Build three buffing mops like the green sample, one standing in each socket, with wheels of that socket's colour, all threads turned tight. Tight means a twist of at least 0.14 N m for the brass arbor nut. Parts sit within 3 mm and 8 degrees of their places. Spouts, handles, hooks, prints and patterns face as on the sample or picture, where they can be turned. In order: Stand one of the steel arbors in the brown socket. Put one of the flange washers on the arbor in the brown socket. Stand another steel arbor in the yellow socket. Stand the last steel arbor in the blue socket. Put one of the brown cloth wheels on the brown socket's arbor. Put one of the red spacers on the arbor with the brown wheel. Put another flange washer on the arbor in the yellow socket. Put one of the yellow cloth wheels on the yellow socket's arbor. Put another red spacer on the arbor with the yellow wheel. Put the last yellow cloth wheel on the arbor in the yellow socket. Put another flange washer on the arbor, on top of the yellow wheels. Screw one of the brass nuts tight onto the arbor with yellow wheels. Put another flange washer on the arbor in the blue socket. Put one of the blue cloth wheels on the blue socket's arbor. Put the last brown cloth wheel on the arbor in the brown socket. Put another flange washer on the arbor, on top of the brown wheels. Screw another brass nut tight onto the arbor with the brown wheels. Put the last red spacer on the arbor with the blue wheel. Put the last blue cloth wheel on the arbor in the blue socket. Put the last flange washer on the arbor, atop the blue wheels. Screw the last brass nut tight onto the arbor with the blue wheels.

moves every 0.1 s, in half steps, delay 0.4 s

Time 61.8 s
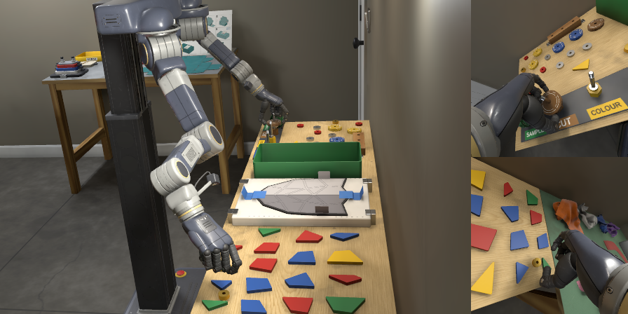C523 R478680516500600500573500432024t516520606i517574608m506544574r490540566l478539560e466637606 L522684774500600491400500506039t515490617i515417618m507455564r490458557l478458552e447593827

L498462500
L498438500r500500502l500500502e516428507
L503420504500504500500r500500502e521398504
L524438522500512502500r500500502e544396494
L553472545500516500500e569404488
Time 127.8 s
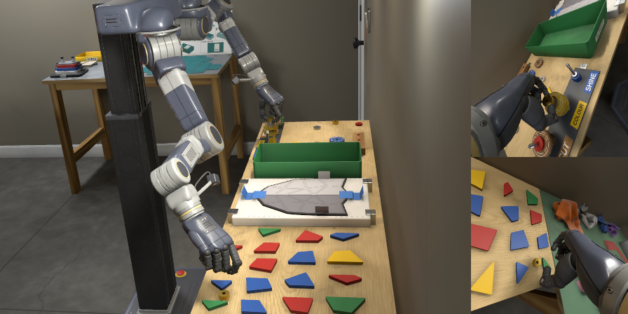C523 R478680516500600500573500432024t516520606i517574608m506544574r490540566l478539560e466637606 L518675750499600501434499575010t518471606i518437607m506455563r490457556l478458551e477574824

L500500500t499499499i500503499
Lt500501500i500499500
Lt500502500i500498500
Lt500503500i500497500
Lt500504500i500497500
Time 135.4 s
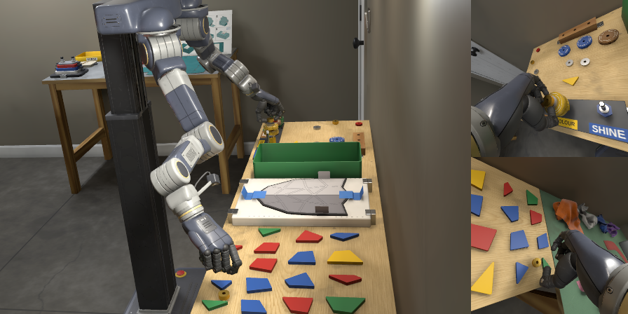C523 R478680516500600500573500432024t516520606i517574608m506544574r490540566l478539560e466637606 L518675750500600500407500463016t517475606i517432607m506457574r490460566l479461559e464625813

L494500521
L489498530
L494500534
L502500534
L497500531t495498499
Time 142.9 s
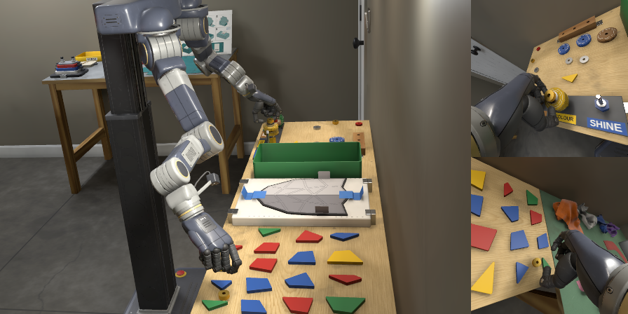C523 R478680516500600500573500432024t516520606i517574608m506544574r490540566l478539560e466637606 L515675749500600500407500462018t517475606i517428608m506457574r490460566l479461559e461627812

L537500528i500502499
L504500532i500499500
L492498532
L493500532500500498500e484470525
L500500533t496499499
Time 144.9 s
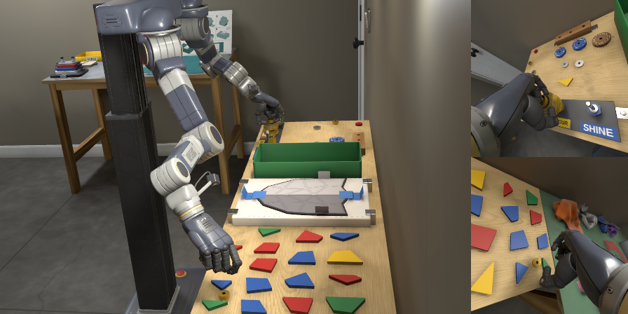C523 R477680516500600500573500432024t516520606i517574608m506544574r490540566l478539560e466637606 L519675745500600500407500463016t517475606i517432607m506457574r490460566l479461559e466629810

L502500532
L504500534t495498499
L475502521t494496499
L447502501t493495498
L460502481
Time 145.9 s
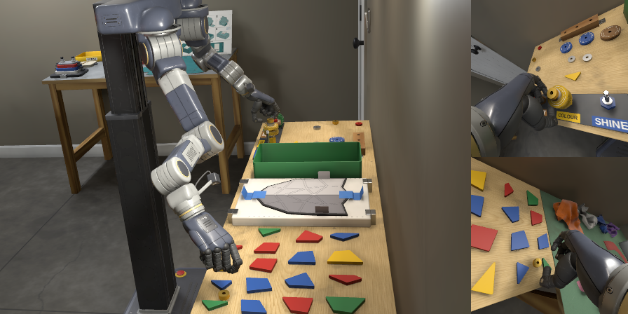C523 R478680517500600500573500432024t516520606i517574608m506544574r490540566l478539560e467637607 L514676752500600500407500463015t515474606i517431608m506457574r490460566l479461559e459623815

L523500492i501507498
L553500515i501507498
L537500528i500502499
L504500532i500499500
L490498532
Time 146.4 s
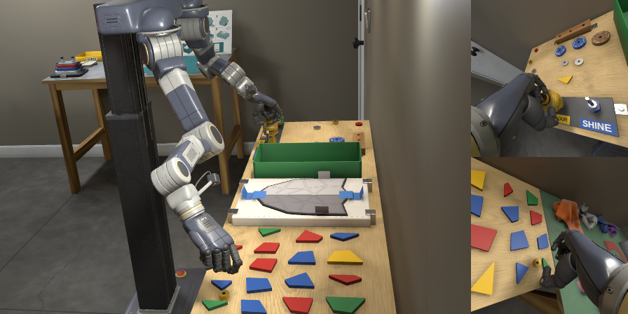C523 R478680516500600500573500432024t516520606i517574608m506544574r490540566l478539560e466637606 L516676745500600500407500463017t517475607i517429608m506457574r490460566l479461559e463630809

L492498532
L500500533
L506502531t495498498
L495500507t493497498
L481500485t492495497
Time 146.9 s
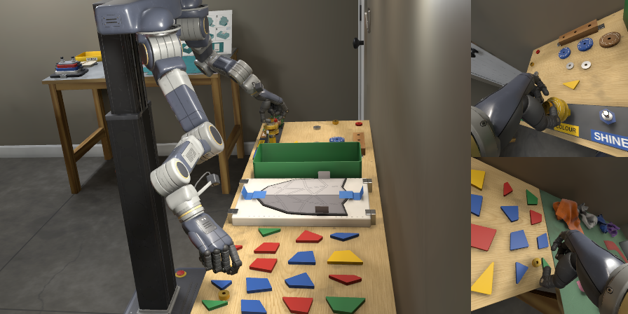C523 R477680516500600500573500432024t516520606i517574608m506544574r490540566l478539560e466637606 L521675751500600500407500463017t521476607i517432607m506457574r490460566l479461559e461627812

L485500482t494496497
L492500491
Lt502500500
L496498499t503501501
hold
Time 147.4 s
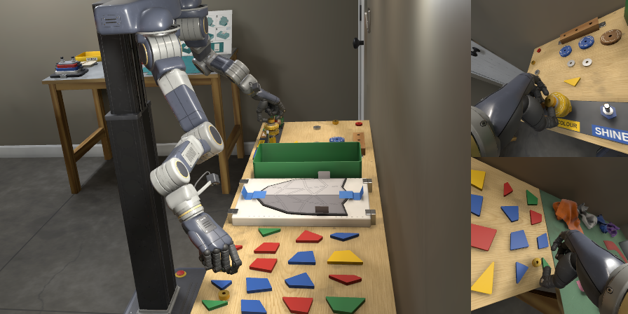C523 R478680516500600500573500432024t516520606i517574608m506544574r490540566l478539560e466637607 L518675751500600500407500463016t515475606i517432607m506457574r490460566l479461559e460626813

L494500503t501501501
L478500514e493478518
L465500519e497460529
L478500502e519476515
L499500482e533508490
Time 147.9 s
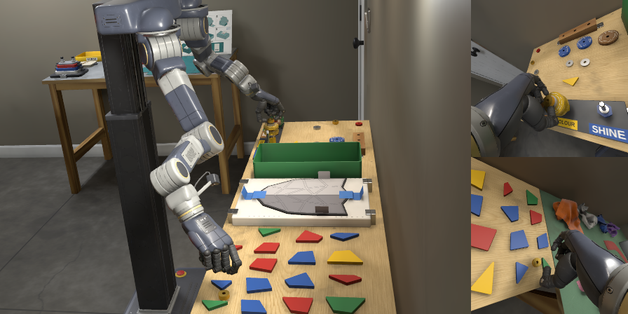C523 R478680516500600500573500432024t516520606i517574608m506544574r490540566l478539560e466637606 L518675750500600500407500463015t517474606i517432607m506457574r490460566l479461559e460627812

L508502474
L505500471i500501500
L494500469
L489500473i501505499
L502500500i501509498
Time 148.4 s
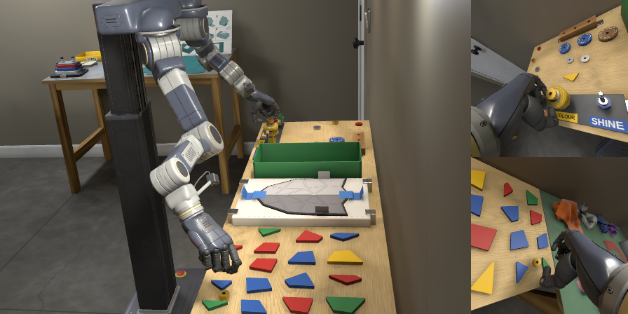C523 R477680516500600500573500432024t516520606i517574608m506544574r490540566l478539560e466637606 L514675750500600500407501463017t517475606i517430608m506457574r490460566l479461559e463623815

L520498531i501509498
L518498531i501507498
Li500502499
Li500498500
hold
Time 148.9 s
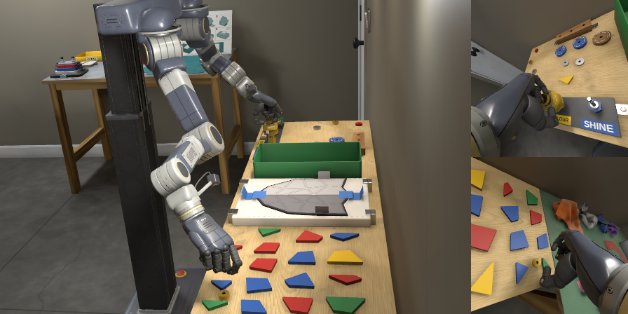C523 R478680516500600500573500432024t516520606i517574608m506544574r490540566l478539560e466637606 L516675747500600500407500463017t517475606i517430608m506457574r490460566l479461559e466627811

hold
hold
L517500491
L533502482
L518502497
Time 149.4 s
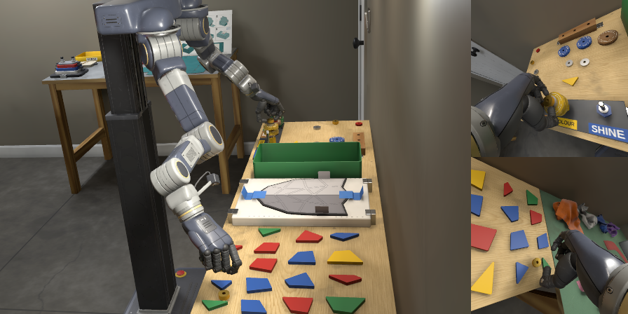C523 R478680516500600500573500432024t516520606i517574608m506544574r490540566l478539560e466637606 L518675749500600500407500463016t517475606i517432607m506457574r490460566l479461559e464625813

L495500519
L489500530
L493500532
L500500535
L504500532
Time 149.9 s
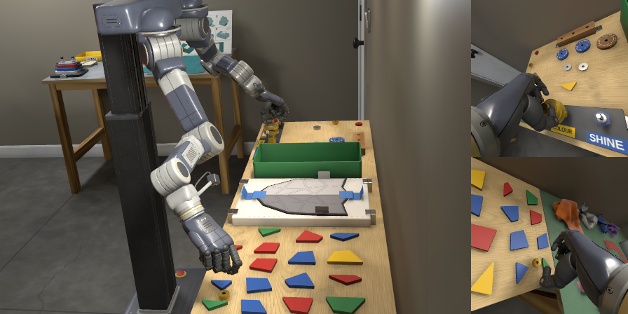C523 R478680516500600500573500432024t516520606i517574608m506544574r490540566l478539560e466637606 L522676748500600500407500463016t517475606i517432607m506457574r490460566l479461559e467627811

L490500510
L473502487t492497499
L477502486500500500500t491497498
Lt495498499
L497498496t499500500
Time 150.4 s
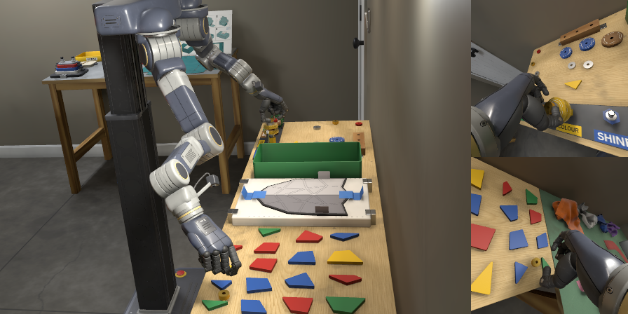C523 R477680515500600500573500431024t516520606i517574608m506544574r490540566l478539560e466637606 L521675752500600499407500463018t525477607i517432607m506457574r490460566l479461559e463623815

Lt501501500
Lt502497500i500504500
L500500500t502496500
L500500500i500504500
L500500500t500499499i500502499
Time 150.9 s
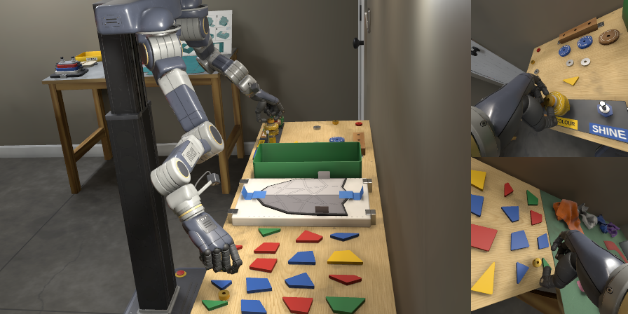C523 R478680516500600500573500432024t516520606i517574608m506544574r490540566l478539560e466637607 L518675750500600500407500463015t515474606i517432607m506457574r490460566l479461559e463625813

Lt501491497i502509496m500500498r500500498l500500498
L502500502t501484493i503516492m500500497r500500497
L505500503t502482492i503517491m500500497l501500497
L507502505m500500497r500500497
L512502508t503481491i504518490m500500497r500500497l501499498
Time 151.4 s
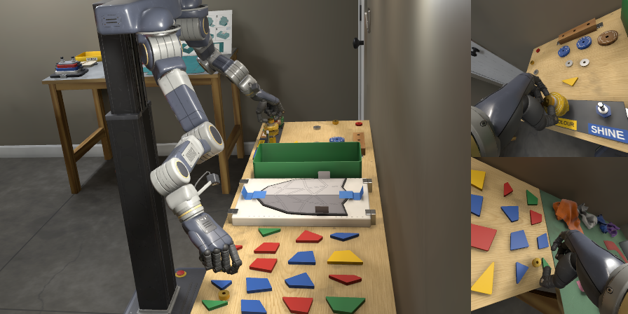C523 R478680516500600500573500432024t516520606i517574608m506544574r490540566l478539560e466637606 L518675749500600500407500463012t517472606i517435607m506457574r490460566l479461559e464626813

L514502508t503480491i504519489m500500497l500500498
L516504509m500500497r500500497l500500498
Lm500500497l500500498
hold
L512504508m500500497r500499498l500499498
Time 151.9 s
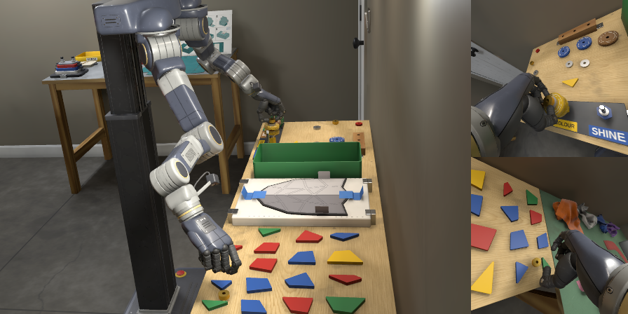C523 R477680516500600500573500432024t516520606i517574608m506544574r490540566l478539560e466637606 L519675750499600500407499463011t516472606i517436608m506457569r490460561l479460555e464626813

hold
L512504508502502498500
L512504508502516498500m500499499r500499499l500499499
L513504506502530498500
L513504506500536498500e502442534
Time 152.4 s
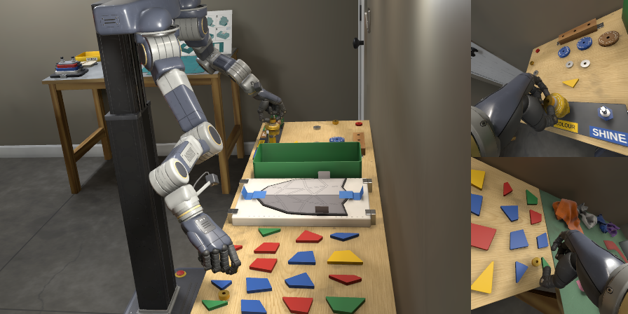C523 R477680516500600500573500432024t516520606i517574608m506544574r490540566l478539560e466637606 L520675750499600499407499463011t516472606i518436608m507457565r490460558l478460553e464626813

L515506505500538498500m500499499r499499499l500500499e502440534
L515506505501538496500e503442530
L513504506501536496500
L511502504500522498500
L509502506500508500500i503515491r500499499
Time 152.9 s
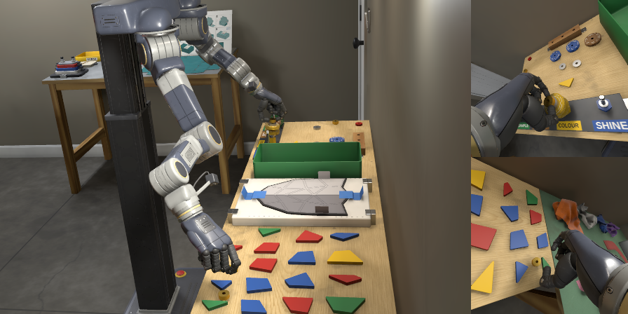C523 R477680516500600500573500432024t516520606i517574608m506544574r490540566l478539560e466637607 L520675750498600500401498488012t518473607i518437608m506455563r490458557l478458551e464614820

hold
Lt498480490i503511493
hold
hold
L503500504500500500500t498479489i497510496
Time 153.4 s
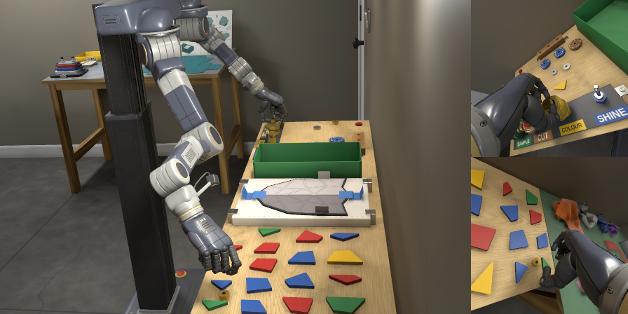C523 R477680516500600500573500432024t516520606i517574608m506544574r490540566l478539560e466637606 L521675749500600500400500506008t522471606i519442606m506455563r490458556l478458551e465607823

Li496507498
Lt500480489i498509497
Lt499486492i501511494
Lt500485491i503512493
Lt500484491i503513493
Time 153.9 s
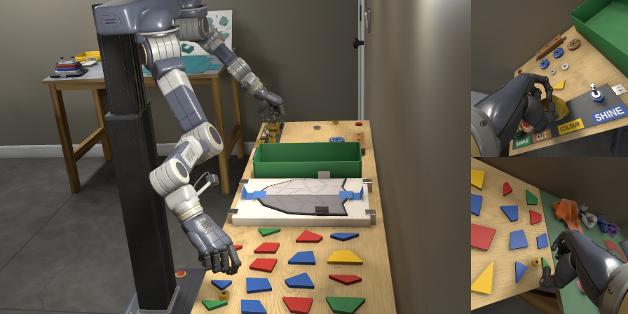C523 R477680516500600500573500432024t516520606i517574608m506544574r490540566l478539560e466637606 L520675748500600499400500507000t521461603i522450603m506455563r490457556l478458551e465608823

L498500502500500500500i503513492
Lt500484489
Li503513491
Li503513490
Li503512490
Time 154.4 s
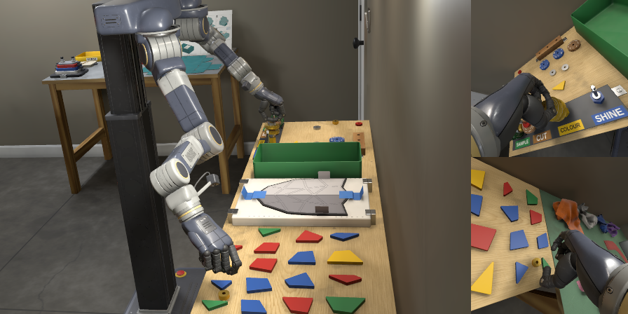C523 R477680516500600500573500432024t516520606i517574608m506544574r490540566l478539560e466637607 L521675748500600499400500507000t521459604i520450605m507455562r490457556l478458551e466608823

L498500502t500485488
Lt500486489i503511491
hold
Lt500487489i503510491
L499500506500498500500t500488489i503509492
L505502517502488500500t499497495i501500497m500501503r500501502l501500501
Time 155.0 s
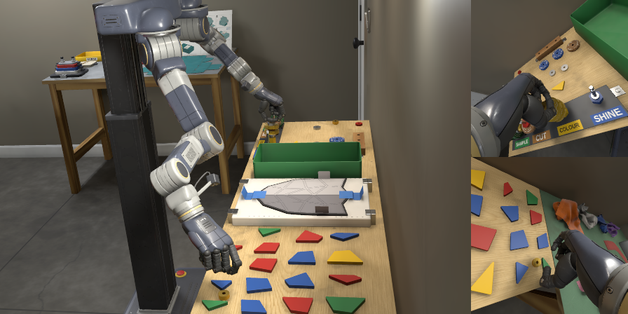C523 R478680516500600500573500432024t516520606i517574608m506544574r490540566l478539560e466637606 L520675747500600499400500507000t520459604i520450605m507455562r490457556l478458551e466608822

L510504525502482500500t498511501i499485503m500500506r500501503l501501503
L508504521502480500500t496522503i497476505m500501511r500501506l501502505
L503502516502476500500t495521504r500501505
L492502510500470500500t494516503i498490501l500501503
L483502505500464500500t494507501i499499500r500500502
L478500500500462500500t496501500r500500502l500500502
